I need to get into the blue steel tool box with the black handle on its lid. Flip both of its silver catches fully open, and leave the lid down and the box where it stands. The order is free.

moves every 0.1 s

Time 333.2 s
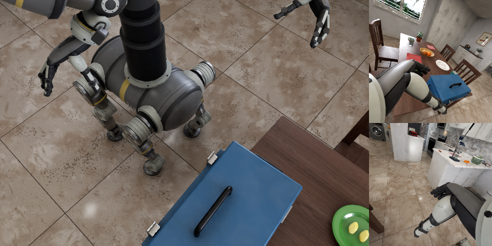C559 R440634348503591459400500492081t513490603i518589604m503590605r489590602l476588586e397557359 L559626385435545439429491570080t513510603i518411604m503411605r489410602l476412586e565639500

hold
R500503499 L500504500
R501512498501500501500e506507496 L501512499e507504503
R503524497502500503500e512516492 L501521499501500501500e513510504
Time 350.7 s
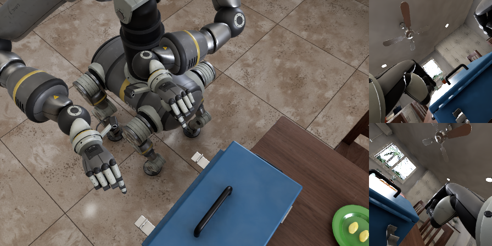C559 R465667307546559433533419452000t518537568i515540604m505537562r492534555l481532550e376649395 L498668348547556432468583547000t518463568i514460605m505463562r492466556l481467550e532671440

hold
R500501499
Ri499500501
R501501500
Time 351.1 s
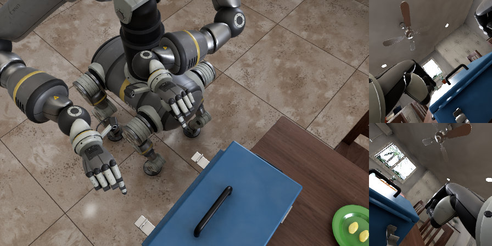C559 R465667306546559433533419452000t518537568i514541605m505537562r492534555l481532550e376650395 L498668348546556432468583547000t518463568i514460605m505463562r492466556l481467550e532671440

hold
Ri500499500
hold
hold
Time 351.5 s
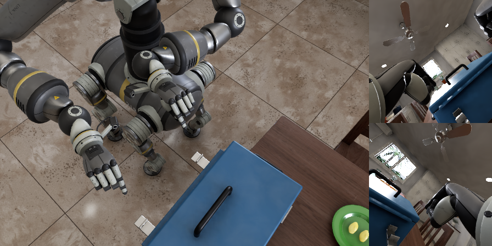C559 R465667306546559433533419452000t518537568i514541605m505537562r492534555l481532550e376650395 L498668348546556432468583547000t518463568i514460605m505463562r492466556l481467550e532671440

hold
hold
hold
hold
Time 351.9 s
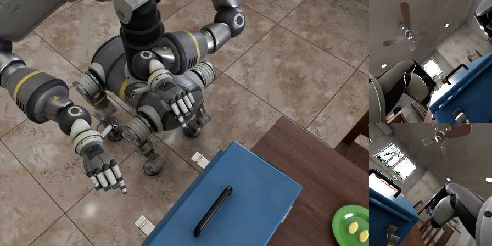C559 R465667306546559433533419452000t518537568i514540605m505537562r492534555l481532550e376650395 L498668348546556432468583547000t518463568i514460605m505463562r492466556l481467550e532671440

done
